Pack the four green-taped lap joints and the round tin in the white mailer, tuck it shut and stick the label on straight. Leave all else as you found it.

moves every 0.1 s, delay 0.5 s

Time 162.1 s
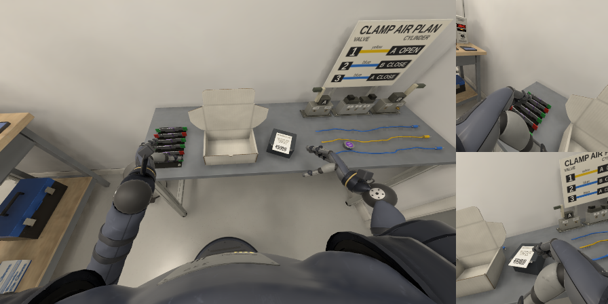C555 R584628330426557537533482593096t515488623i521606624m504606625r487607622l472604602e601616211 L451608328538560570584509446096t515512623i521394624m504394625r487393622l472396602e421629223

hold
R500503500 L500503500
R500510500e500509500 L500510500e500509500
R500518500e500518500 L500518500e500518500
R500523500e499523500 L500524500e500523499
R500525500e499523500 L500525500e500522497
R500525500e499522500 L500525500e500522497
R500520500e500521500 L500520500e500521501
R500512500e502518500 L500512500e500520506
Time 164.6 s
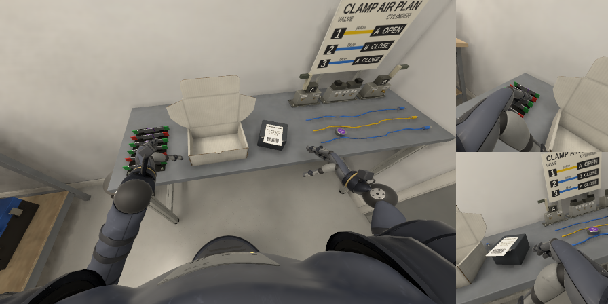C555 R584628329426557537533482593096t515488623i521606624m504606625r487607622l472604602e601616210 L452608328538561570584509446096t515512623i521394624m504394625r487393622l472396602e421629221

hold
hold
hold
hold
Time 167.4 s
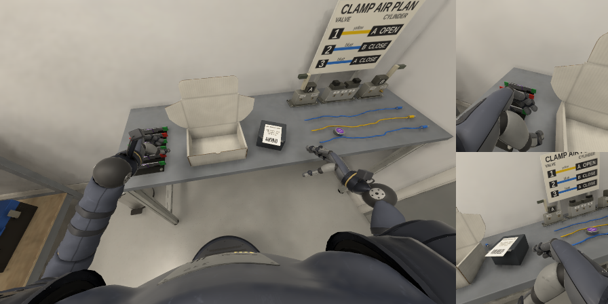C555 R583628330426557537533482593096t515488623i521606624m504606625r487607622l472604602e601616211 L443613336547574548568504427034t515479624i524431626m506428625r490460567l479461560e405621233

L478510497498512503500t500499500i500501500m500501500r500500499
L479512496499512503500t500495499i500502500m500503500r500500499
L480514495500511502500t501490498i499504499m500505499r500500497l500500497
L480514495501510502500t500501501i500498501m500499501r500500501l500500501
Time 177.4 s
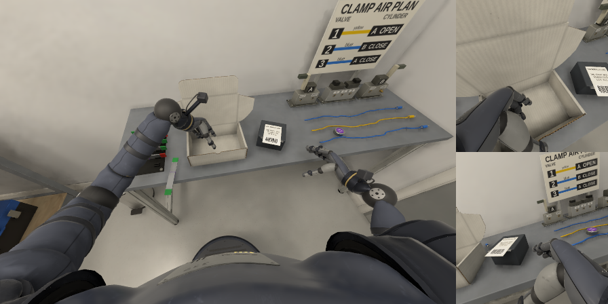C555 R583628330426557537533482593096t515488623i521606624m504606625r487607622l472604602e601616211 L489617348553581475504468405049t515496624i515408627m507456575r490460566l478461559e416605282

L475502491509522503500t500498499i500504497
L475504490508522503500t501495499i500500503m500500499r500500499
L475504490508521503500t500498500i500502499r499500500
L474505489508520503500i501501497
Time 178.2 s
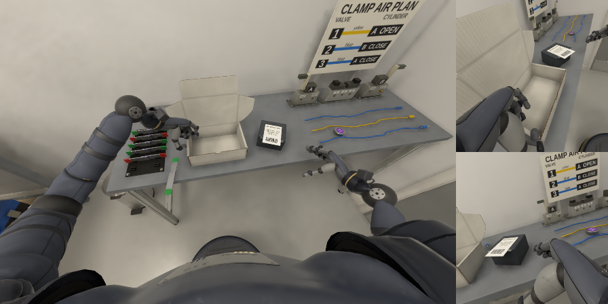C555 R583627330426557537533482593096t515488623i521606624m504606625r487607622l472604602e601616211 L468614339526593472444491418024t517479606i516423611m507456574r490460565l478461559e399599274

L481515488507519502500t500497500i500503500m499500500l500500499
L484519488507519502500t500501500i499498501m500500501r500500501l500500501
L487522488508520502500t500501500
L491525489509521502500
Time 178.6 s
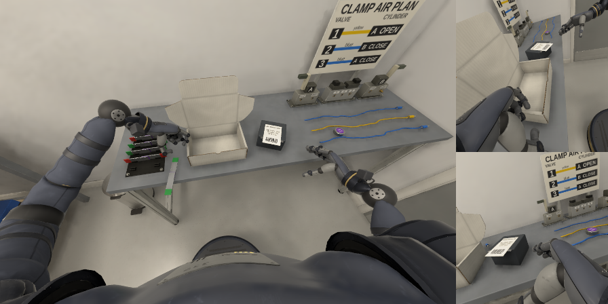C555 R583628330426557537533482593096t515488623i521606624m504606625r487607622l472604602e601616211 L456617333516596478424497436023t516480606i517426607m507456574r490460566l478461560e392597267

L493526490509522503500
L495525491508520503500
L497522493506517502500
L498515495504512501500
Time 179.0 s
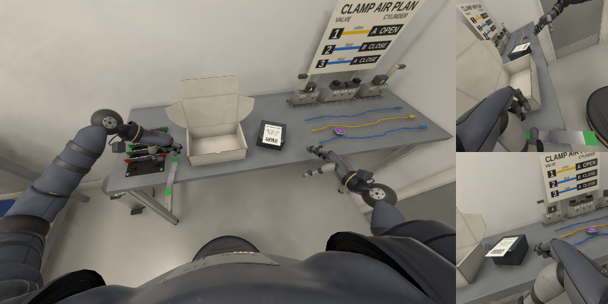C555 R583628330426557537533482593096t515488623i521606624m504606625r487607622l472604602e601616211 L448624328507599485409501459021t516478606i517428607m506456574r490460566l479461559e388596260

L499509497503507501500
hold
hold
L500500500500500500500
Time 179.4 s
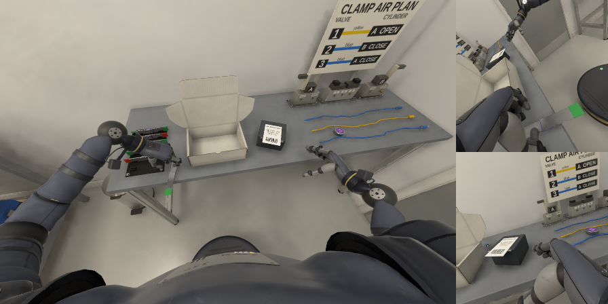C555 R583628330426557537533482593096t515488623i521606624m504606625r487607622l472604602e601616211 L445635325501600496401501488022t516479606i517427608m507456574r490460566l479461560e388598257

hold
L500501500
L501505499
L501509499
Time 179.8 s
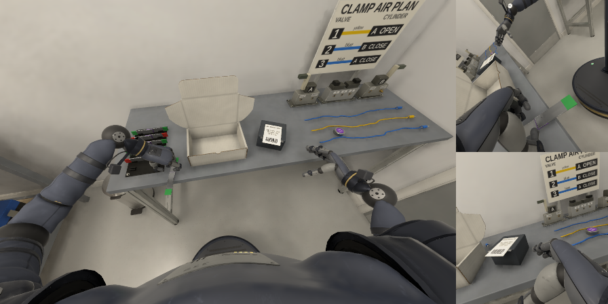C555 R583628330426557537533482593096t515488623i521606624m504606625r487607622l472604602e601616211 L445638324500600500400500497022t516479606i517427608m507456574r490460566l479461560e388599256

L501513499
L501515499
L501514499
L500511500
L500507500
L500505500
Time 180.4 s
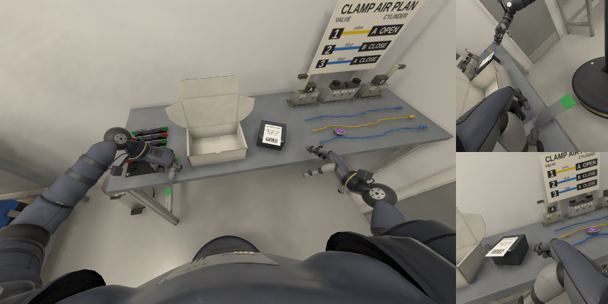C555 R583628330426557537533482593096t515488623i521606624m504606625r487607622l472604602e601616211 L445641324500600500400500497022t516479606i517427608m507456574r490460566l479461560e388600256

hold
hold
hold
hold
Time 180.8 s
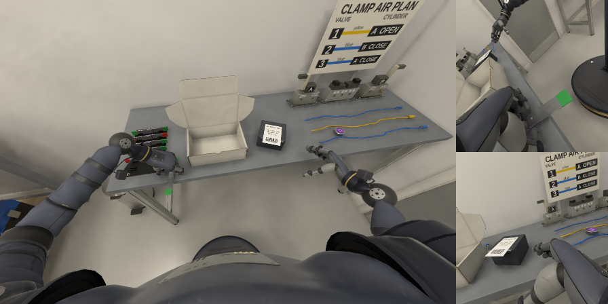C555 R583628330426557537533482593096t515488623i521606624m504606625r487607622l472604602e601616211 L445647323500600500400500497022t516479606i517427608m507456574r490460566l479461560e389602255

hold
L500501500
hold
L500502500
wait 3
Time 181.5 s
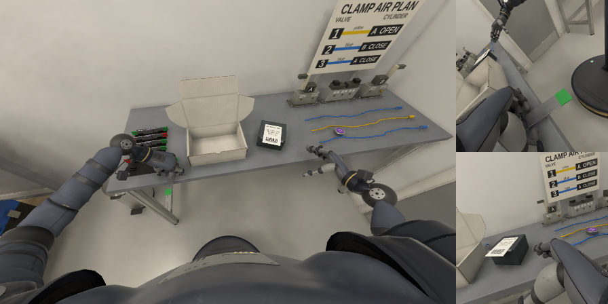C555 R583628330426557537533482593096t515488623i521606624m504606625r487607622l472604602e601616211 L445647323500600500400500497022t516479606i517427608m507456574r490460566l479461560e390602255

Lt501495500i501505500
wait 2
Li500504501
L500501499t500499500i500504501
Lt500498500i500504501
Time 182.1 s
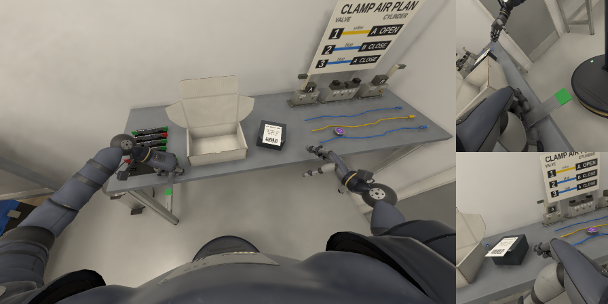C555 R583628330426557537533482593096t515488623i521606624m504606625r487607622l472604602e601616211 L445648323500600500400500497022t516479606i517427607m507456574r490460566l479461560e390602255

Lt500497500i500505500
Lt500500499i500501500
Lt500498499i500502499m500500498r500500499l500500498
Li500503498m500500497r500500497l501500497
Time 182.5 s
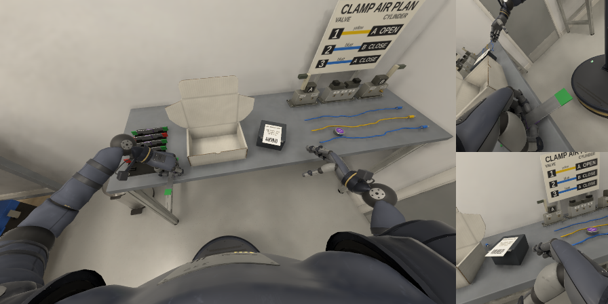C555 R583628330426557537533482593096t515488623i521606624m504606625r487607622l472604602e601616211 L445648323500600500400500497014t517474606i517434607m507456574r490460566l479461560e390602255

Lt501496499i501504499m500500497
Lm500500497r500500497l501500497
Lm500500497r500500497
Lt500497499m500500497r500500497l500500498
Lm500500497r500500497l500500498
hold
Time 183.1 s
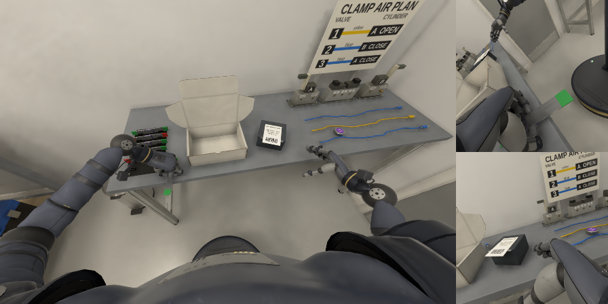C555 R583628330426557537533482593096t515488623i521606624m504606625r487607622l472604602e601616211 L445648323500600500400500497011t517472606i518436607m507456573r490460565l479461558e390602254

Lm500500497r500499498l500499498
hold
hold
L500500500m500499499r499499499l500499499
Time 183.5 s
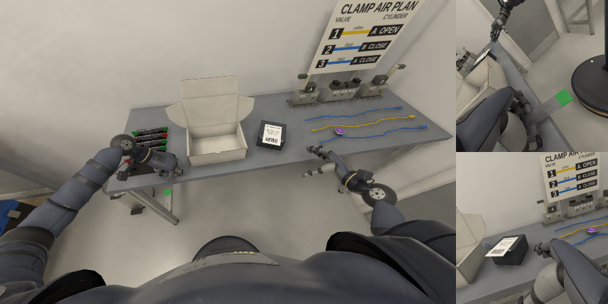C555 R583628330426557537533482593096t515488623i521606624m504606625r487607622l472604602e601616211 L445648323500600500400500497011t518472606i518436608m507456569r490460561l479461555e390602254

L500499500
L500497500
L500494500
L500492500
L500491500
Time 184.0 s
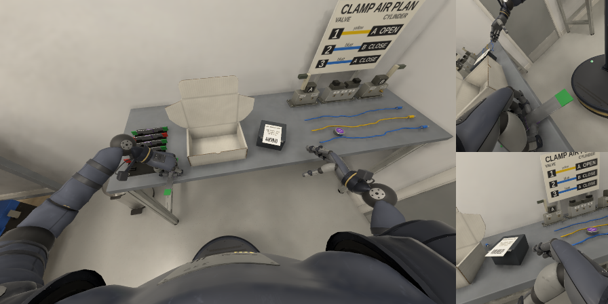C555 R583628330426557537533482593096t515488623i521606624m504606625r487607622l472604602e601616211 L445648323500600500400500497011t518472607i518436608m507456565r490459558l479460552e390602254

L500490501
L499489503
L499489505
L499488507
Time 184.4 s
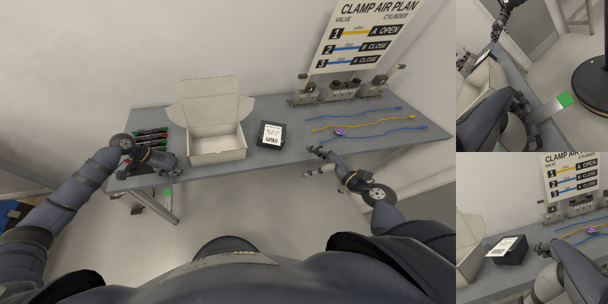C555 R583627330426557537533482593096t515488623i521606624m504606625r487607622l472604602e601616211 L445646323500600500400500497011t518472607i518436608m507455564r490459557l478459552e389602254

L499486510
L498485512
L498486511
L498489509
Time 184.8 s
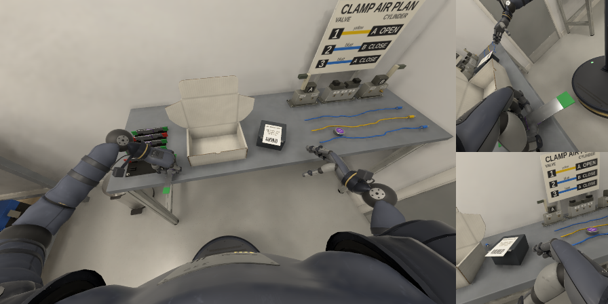C555 R583627330426557537533482593096t515488623i521606624m504606625r487607622l472604602e601616211 L445642324500600500400500497011t518472607i518436608m507455564r490459557l478459552e389601255

L499492506
L499495504
hold
hold
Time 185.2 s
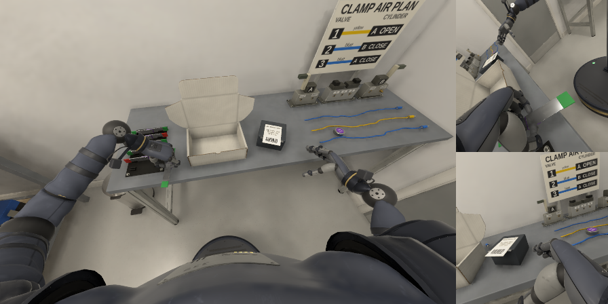C555 R583628330427557537533482593096t515488623i521606624m504606625r487607622l472604602e601616211 L444636328500600500400500497011t518472607i518436608m507455564r490459557l478459552e389599259

hold
L503496502500497499500
L505491505499492499500
L509484510499486500500
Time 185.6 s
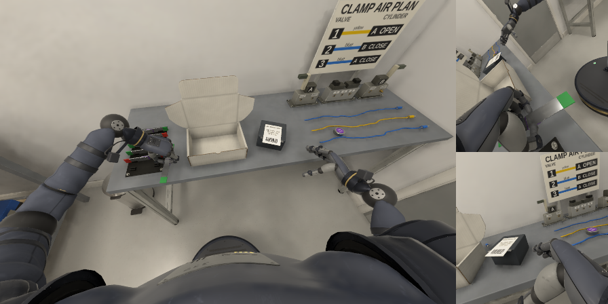C555 R583627330426557537533482593096t515488623i521606624m504606625r487607622l472604602e601616211 L444633331500600500400500497011t518472607i518436608m507455564r490459557l478459552e390598262

L512478515498480500500
L515475518498476500500
L516475519498475500500
L519478518498475500500
L521481518498475500500
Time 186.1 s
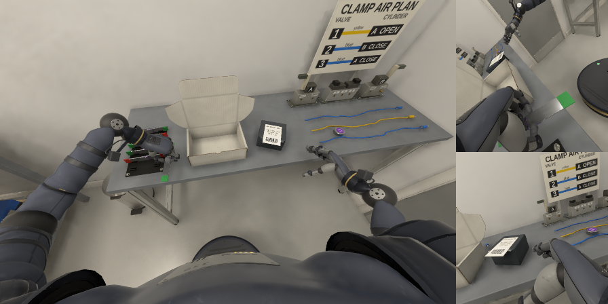C555 R583627330427557537533482593096t515488623i521606624m504606625r487607622l472604602e601616211 L445632332501600499400501492011t518472607i518436608m507455564r490459557l478459552e390598263

L523485519499475500500
L524488519499474500500
L527492519500474501500
L528496518500475501500
